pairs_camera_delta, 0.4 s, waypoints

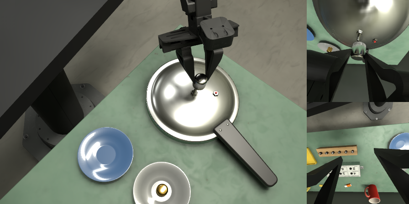R -264 154 411, -7 45 89, 50 -76 42, 66. L 98 -52 623, 14 85 51, 96 -24 13, 27. Camera 649, 4 -40 -92

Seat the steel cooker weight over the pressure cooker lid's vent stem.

R: position x=+0 y=+0 z=+0 | L: position x=-4 y=+5 z=+5 rotation rx=-0.3 ry=-0.2 rz=+0.2 grip=-10
